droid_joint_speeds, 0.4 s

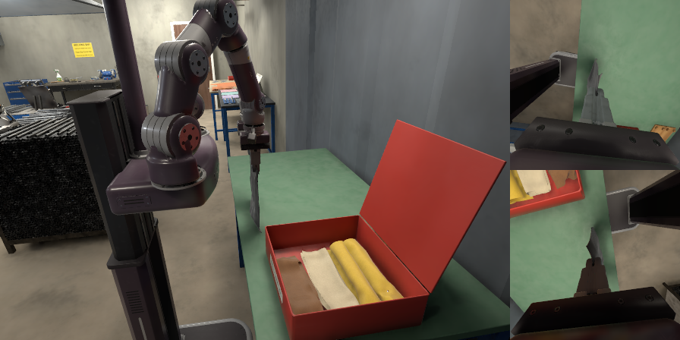R joints -50 22 18 114 1 25 -40, 275 70 245, -1 0 -100, -100 1 1, 3. L joints 13 3 32 132 -1 14 -102, 279 241 245, -1 0 -100, 100 0 -1, 3. Torso joints 881. Base. Camera 177 -837 631, 10 91 -40, 99 -12 -4

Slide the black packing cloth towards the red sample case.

[0.20, 0.30, 0.00, -0.28, 0.00, -0.02, -0.20, 1.00, -0.08, 0.38, 0.04, -0.38, 0.00, -0.03, 0.09, 1.00, 0.000, 0.000, 0.000, 0.000]
